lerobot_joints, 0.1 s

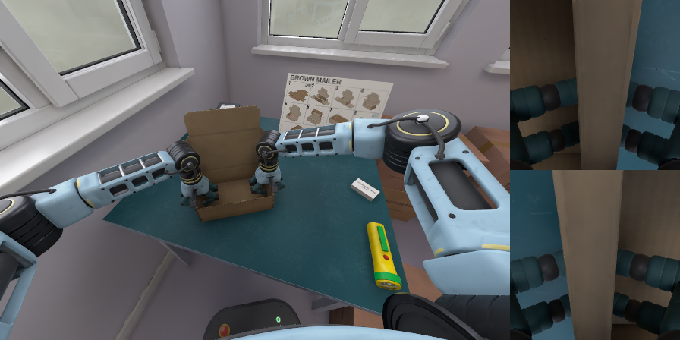R joints 97 27 -117 88 -82 67 145, 498 -115 5, 0 0 -100, -5 100 0, 5, tips 19 -11 107, 19 10 106, -19 10 106, -19 -11 106. L joints 75 34 -87 93 -103 85 152, 486 121 5, 0 0 -100, -5 100 0, 6, tips 19 12 107, 19 -10 106, -19 -10 106, -19 11 106. Torso joints 574. Base. Head -9 47. Camera 131 -13 533, 67 -11 -74, -16 -99 0
{"right_j1.pos": 97.2, "right_j2.pos": 27.0, "right_j3.pos": -116.6, "right_j4.pos": 88.2, "right_j5.pos": -82.3, "right_j6.pos": 67.2, "right_j7.pos": 145.2, "right_grip.pos": 5, "right_thumb_x.pos": 18.6, "right_thumb_y.pos": -11.4, "right_thumb_z.pos": 107.4, "right_index_x.pos": 18.6, "right_index_y.pos": 10.0, "right_index_z.pos": 106.4, "right_middle_x.pos": -18.6, "right_middle_y.pos": 10.0, "right_middle_z.pos": 106.0, "right_ring_x.pos": -18.6, "right_ring_y.pos": -11.2, "right_ring_z.pos": 106.3, "left_j1.pos": 75.0, "left_j2.pos": 34.1, "left_j3.pos": -87.5, "left_j4.pos": 92.7, "left_j5.pos": -102.7, "left_j6.pos": 84.7, "left_j7.pos": 151.9, "left_grip.pos": 5, "left_thumb_x.pos": 18.6, "left_thumb_y.pos": 11.7, "left_thumb_z.pos": 106.7, "left_index_x.pos": 18.6, "left_index_y.pos": -10.0, "left_index_z.pos": 106.5, "left_middle_x.pos": -18.6, "left_middle_y.pos": -10.3, "left_middle_z.pos": 106.4, "left_ring_x.pos": -18.6, "left_ring_y.pos": 11.1, "left_ring_z.pos": 106.3, "t1.pos": 573.9, "forward.pos": 0.0, "left.pos": 0.0, "turn_left.pos": 0.0, "pan.pos": -9.0, "tilt.pos": 47.2}

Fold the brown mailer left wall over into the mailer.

{"right_j1.pos": 94.8, "right_j2.pos": 20.5, "right_j3.pos": -115.0, "right_j4.pos": 79.2, "right_j5.pos": -80.6, "right_j6.pos": 68.3, "right_j7.pos": 142.3, "right_grip.pos": 0, "right_thumb_x.pos": 18.6, "right_thumb_y.pos": -8.7, "right_thumb_z.pos": 105.6, "right_index_x.pos": 18.6, "right_index_y.pos": 5.9, "right_index_z.pos": 104.2, "right_middle_x.pos": -18.6, "right_middle_y.pos": 7.0, "right_middle_z.pos": 104.6, "right_ring_x.pos": -18.6, "right_ring_y.pos": -7.0, "right_ring_z.pos": 104.2, "left_j1.pos": 75.2, "left_j2.pos": 35.7, "left_j3.pos": -86.9, "left_j4.pos": 89.4, "left_j5.pos": -102.0, "left_j6.pos": 84.2, "left_j7.pos": 147.7, "left_grip.pos": 0, "left_thumb_x.pos": 18.6, "left_thumb_y.pos": 9.9, "left_thumb_z.pos": 105.5, "left_index_x.pos": 18.6, "left_index_y.pos": -6.6, "left_index_z.pos": 104.5, "left_middle_x.pos": -18.6, "left_middle_y.pos": -7.7, "left_middle_z.pos": 104.5, "left_ring_x.pos": -18.6, "left_ring_y.pos": 6.7, "left_ring_z.pos": 104.5, "t1.pos": 573.8, "forward.pos": -0.1, "left.pos": 0.0, "turn_left.pos": 0.0, "pan.pos": -9.0, "tilt.pos": 47.3}
